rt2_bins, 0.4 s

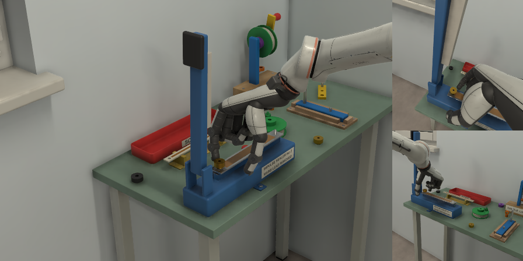R 514 -141 96, 9 33 -94, 96 -27 0, 46, tips 22 20 177, 21 113 178, 8 61 105, -14 57 94, -30 56 85. Camera 23 1018 831, 40 -79 -46, -90 -43 -4

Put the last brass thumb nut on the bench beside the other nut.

0 140 133 129 128 128 75 187 128 132 128 128 123 128 128 128 128 128 128 128 128 128 128
